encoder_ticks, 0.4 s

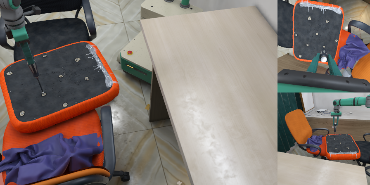R joints 21 84 -94 40 89 -82 -131, 862 -35 878, 3 0 -100, 50 86 2, 35. Camera 1284 775 1684, -51 -33 -79, -55 83 1
2292,3008,984,2503,3055,1120,559,35

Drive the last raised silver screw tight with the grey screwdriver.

2294,2997,999,2507,3035,1121,757,26
